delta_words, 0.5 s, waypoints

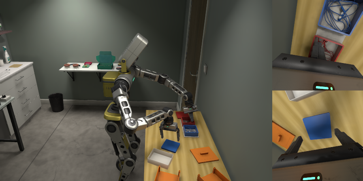R 240 925 1209, 14 99 -7, -87 15 46, 110. L 463 941 1472, 23 96 -18, -97 22 -3, 0. Base. Camera 1801, 0 41 91, 100 1 0

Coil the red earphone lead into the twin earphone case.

R right 0 L left 9 down 29 away 1 tipaway 0 open 14 B500500500
